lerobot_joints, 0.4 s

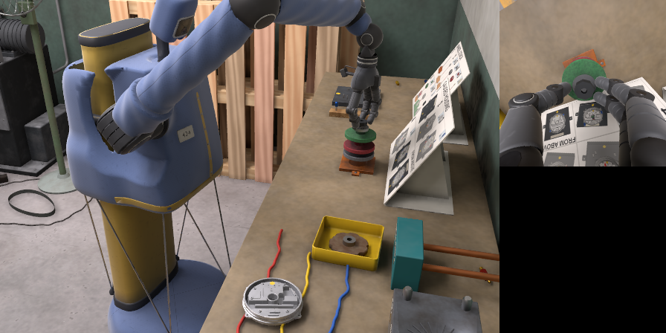R joints 134 -1 -108 93 -69 43 108, 650 214 165, 0 0 -100, 23 97 -1, 41, tips 0 -32 176, 15 31 178, -15 31 178. Torso joints 455. Base. Camera 1079 -1311 820, -42 77 -47, 88 48 -1
{"j1.pos": 134.4, "j2.pos": -0.5, "j3.pos": -108.0, "j4.pos": 92.8, "j5.pos": -69.4, "j6.pos": 43.4, "j7.pos": 107.5, "grip.pos": 27, "thumb_x.pos": 0.0, "thumb_y.pos": -32.0, "thumb_z.pos": 176.2, "index_x.pos": 15.2, "index_y.pos": 30.8, "index_z.pos": 177.9, "middle_x.pos": -15.2, "middle_y.pos": 31.4, "middle_z.pos": 177.6, "t1.pos": 454.6, "forward.pos": 0.0, "left.pos": 0.0, "turn_left.pos": 0.0}

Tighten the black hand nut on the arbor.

{"j1.pos": 139.3, "j2.pos": -2.0, "j3.pos": -114.5, "j4.pos": 93.9, "j5.pos": -60.0, "j6.pos": 47.2, "j7.pos": 63.8, "grip.pos": 27, "thumb_x.pos": 0.0, "thumb_y.pos": -33.0, "thumb_z.pos": 176.2, "index_x.pos": 15.2, "index_y.pos": 31.4, "index_z.pos": 177.9, "middle_x.pos": -15.2, "middle_y.pos": 31.1, "middle_z.pos": 177.6, "t1.pos": 454.5, "forward.pos": -0.1, "left.pos": 0.0, "turn_left.pos": 0.0}
